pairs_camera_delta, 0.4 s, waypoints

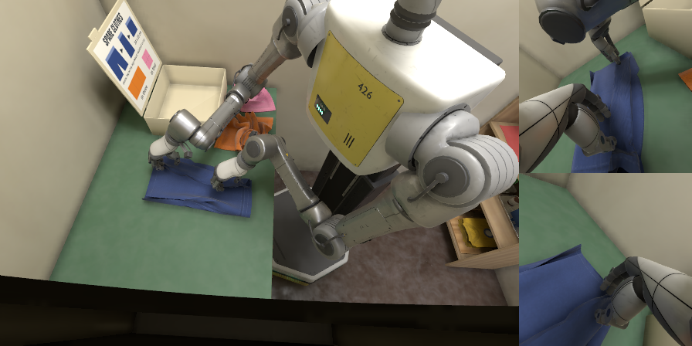R -341 -32 955, -3 42 91, -98 17 -11, 37, tips 14 24 134, 25 77 135, 7 78 135, -11 78 132. L -113 30 927, -4 50 87, 98 -16 13, 38, tips 14 -24 134, 25 -77 136, 7 -78 135, -11 -78 131. Base. Camera 1654, 3 -50 -87

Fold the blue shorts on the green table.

R: position x=+5 y=+6 z=+5 rotation rx=-0.7 ry=+2.8 rz=+6.1 grip=+1 thumb thumb_x=+0 thumb_y=+0 thumb_z=+0 index index_x=+0 index_y=+1 index_z=+0 middle middle_x=+0 middle_y=+0 middle_z=+0 ring ring_x=+0 ring_y=-1 ring_z=+0 | L: position x=+3 y=+3 z=+9 rotation rx=-0.2 ry=+1.5 rz=+2.2 grip=-1 thumb thumb_x=+0 thumb_y=+0 thumb_z=+0 index index_x=+0 index_y=+0 index_z=-1 middle middle_x=+0 middle_y=+1 middle_z=+0 ring ring_x=+0 ring_y=+0 ring_z=+0 | base forward=+0 left=+0 turn_left=+0.0
